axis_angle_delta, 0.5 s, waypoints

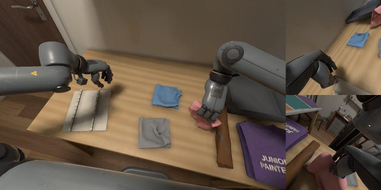R 390 -204 126, 6 -1 -100, -98 21 -6, 3, tips 19 42 123, 26 69 124, 6 53 127, -13 54 121. L 465 226 146, 1 0 -100, -86 50 -1, 18, tips 17 -30 123, 25 -63 124, 6 -64 124, -14 -64 121. Base. Head 8 55. Camera 121 10 580, 57 8 -82, 14 -99 0

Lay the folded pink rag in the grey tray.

right position: 1.1 -0.1 1.9; rotation: 0.00 0.03 -1.00 1.4; gripper: 0.0; thumb: 0.0 1.5 -0.6; index: 0.0 -0.5 -0.1; middle: 0.0 -1.1 -0.5; ring: 0.0 0.1 0.0
left position: 0.0 0.0 0.0; gripper: 1.8; thumb: 0.0 0.0 0.0; index: 0.0 0.0 0.0; middle: 0.0 0.0 0.0; ring: 0.0 0.0 0.0
base: 0.0 0.0 0.0
